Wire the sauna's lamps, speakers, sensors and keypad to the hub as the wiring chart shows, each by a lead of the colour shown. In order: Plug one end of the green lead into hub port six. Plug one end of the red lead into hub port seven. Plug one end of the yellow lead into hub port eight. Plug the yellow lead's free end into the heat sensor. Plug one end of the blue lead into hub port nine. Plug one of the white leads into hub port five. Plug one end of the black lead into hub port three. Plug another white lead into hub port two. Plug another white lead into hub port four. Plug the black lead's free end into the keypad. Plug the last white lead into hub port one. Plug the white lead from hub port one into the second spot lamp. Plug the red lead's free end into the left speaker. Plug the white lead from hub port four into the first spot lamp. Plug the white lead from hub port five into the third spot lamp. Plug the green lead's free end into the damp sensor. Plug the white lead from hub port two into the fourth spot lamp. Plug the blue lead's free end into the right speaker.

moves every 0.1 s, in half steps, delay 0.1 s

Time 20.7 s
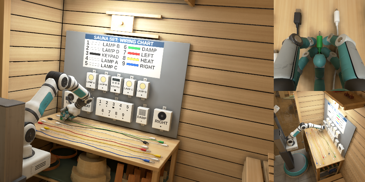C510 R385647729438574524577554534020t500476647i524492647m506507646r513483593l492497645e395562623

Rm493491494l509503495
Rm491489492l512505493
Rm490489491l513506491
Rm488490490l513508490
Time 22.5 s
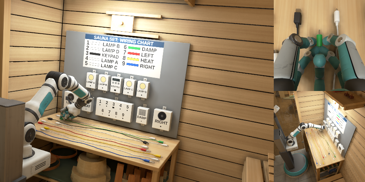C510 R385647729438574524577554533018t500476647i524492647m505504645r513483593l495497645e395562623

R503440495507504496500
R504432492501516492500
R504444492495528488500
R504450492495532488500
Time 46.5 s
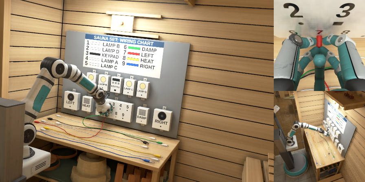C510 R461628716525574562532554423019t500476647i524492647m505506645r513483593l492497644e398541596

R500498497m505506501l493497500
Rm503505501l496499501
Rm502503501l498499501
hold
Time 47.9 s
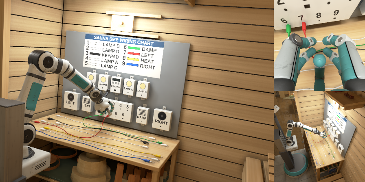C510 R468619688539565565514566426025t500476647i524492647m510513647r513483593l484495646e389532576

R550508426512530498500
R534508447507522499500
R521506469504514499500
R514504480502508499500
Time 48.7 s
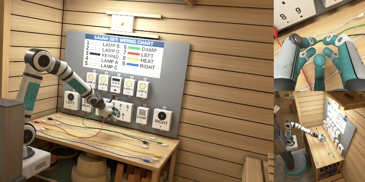C510 R478621675552560560501570429025t500476647i524492647m510513647r513483593l484495646e387531572

R513502481502508499500
R513502478502512499500
R526506460502522499500
R542510441500532497500
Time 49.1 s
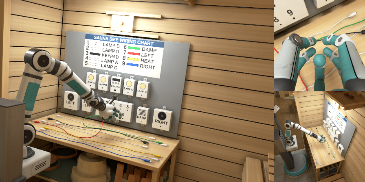C510 R482622670559558556495572431025t500476647i524492647m510513647r513483593l484495646e387531571

R549512435499536498500
R548514436497536500500
R548512439497536500500
R546512440496536501500
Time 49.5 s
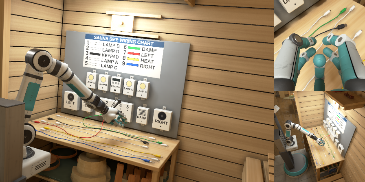C510 R493625656572558538477571434025t500476647i524492647m510513647r513483593l484495646e389531572

R547514441494536502500
R549512443493536504500
R547512444493536504500
R547512444494534505500
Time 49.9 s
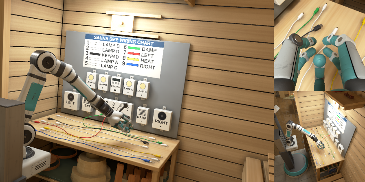C510 R504628643577562514458567439025t500476647i524492647m510513647r513483593l484495646e394533575

R549512443495534510500
R550512445495534510500
R552514443496534511500
R552514440498534513500
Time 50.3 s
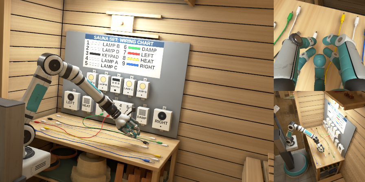C510 R515631630573568492438561450025t500476647i524492647m510513647r513483593l484495646e402536580

R553512439498534513500
R552512440499530511500
R541510452501522507500
R527506467501512504500
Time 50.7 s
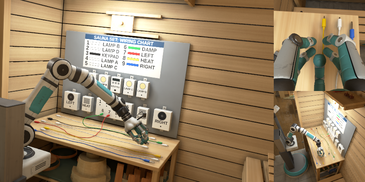C510 R526635617563574477424555465025t500476647i524492647m510513647r513483593l484495646e411540582

R511502482
R502498493500502500500
R499498498
hold
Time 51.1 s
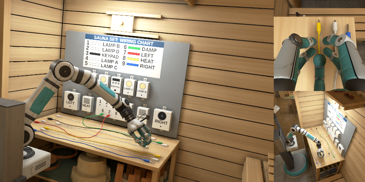C510 R528635615562574476422554467025t500476647i524492647m510513647r513483593l484495646e413541582

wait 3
R496498498
hold
hold
R504500499
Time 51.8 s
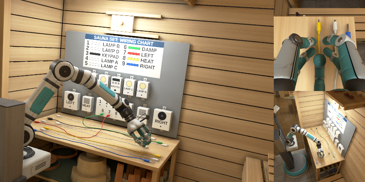C510 R527635615562574476423554467025t500476647i524492647m510513647r513483593l484495646e412541582

R526508494
R549520487
R558524485500498500500
R552526487
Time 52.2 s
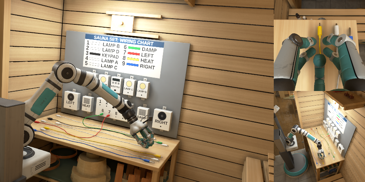C510 R535639614562575475422554467025t500476647i524492647m510513647r513483593l484495646e419545583

R535528492
R519532494
R507524496
R500512497
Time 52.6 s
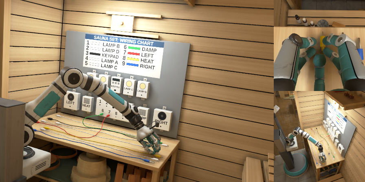C510 R542646612562575476423554467025t500476647i524492647m510513647r513483593l484495646e425550585

hold
Rm499500500
hold
hold
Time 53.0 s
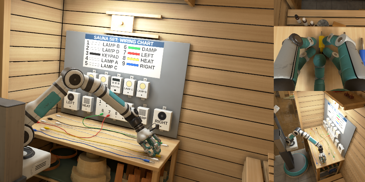C510 R542647612562574476423554467025t500476647i524492647m510514647r513483593l484495646e425550585

hold
R499500498
hold
hold
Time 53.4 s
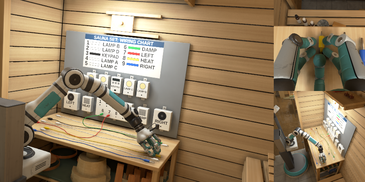C510 R542647612562574476423554467025t500476647i524492647m509513647r513483593l484495646e425550585

hold
hold
R496498495
R495498494500502500500
R495496494
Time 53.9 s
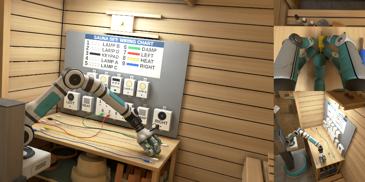C510 R542647612562574476422554467025t500476647i524492647m509513647r513483593l484495646e425550585

R497496497
hold
hold
R499500498
hold
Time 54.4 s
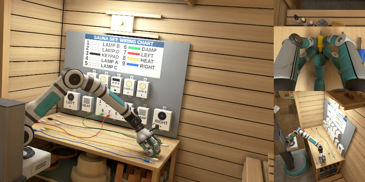C510 R542647611562574475422554467025t500476647i524492647m509513647r513483593l484495646e425550585

hold
Rm501500500
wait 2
Rm495493498l508503499
hold
Rm494493498l509503498
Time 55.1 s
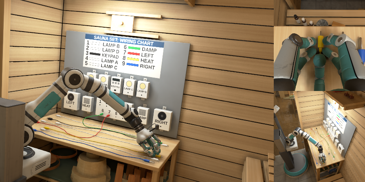C510 R542647611562574475422554467021t500476647i524492647m506508645r513483593l490497646e425550585

Rm495493497l508503497
Rm493492496l509503496
Rm493491495l512505493
Rm491491493l512506492
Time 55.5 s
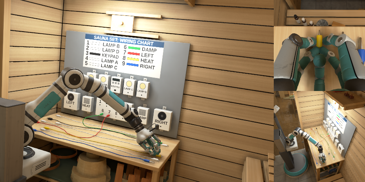C510 R542647611562574475422554467018t500476647i524492647m504504645r513483593l494497645e425550585

R499500498m489490490l514507490
Rm488490490l513509490
Rm487491490l513510490
hold
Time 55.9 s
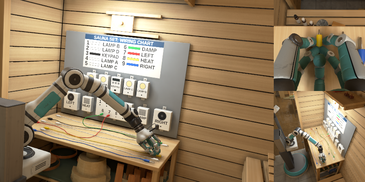C510 R542647611562574475422554467018t500476647i524492647m505504645r513483593l495497645e425550585

hold
Rm493493493l510505493
Rm492492493l510505492
hold
R499498498m492493493
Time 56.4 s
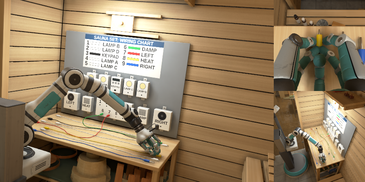C510 R542647611562574475422554467018t500476647i524492647m505503645r513483593l495496645e425550585

hold
hold
hold
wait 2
R496460498504496492500
